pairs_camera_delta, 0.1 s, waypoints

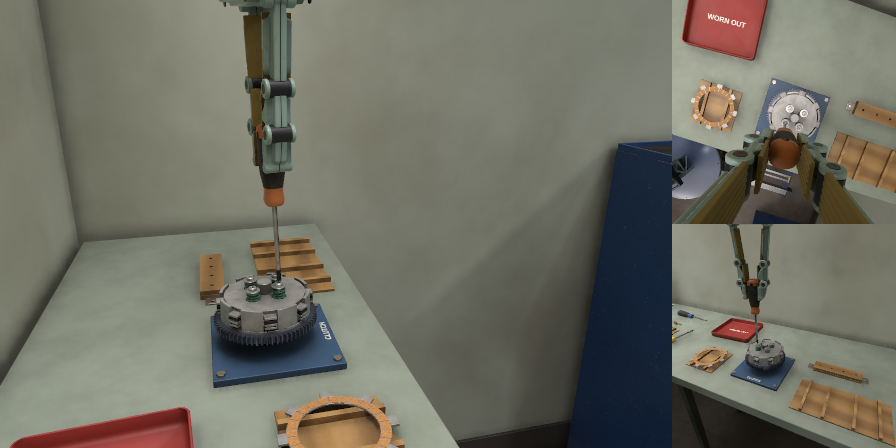R -77 -90 635, 0 95 32, -41 -29 87, 31. Base. Camera 395, 0 -95 -32

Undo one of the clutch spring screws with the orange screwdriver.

position x=-1 y=+0 z=+1 rotation rx=+0.1 ry=+19.7 rz=+6.6 grip=-9 | base forward=+0 left=+0 turn_left=+0.0
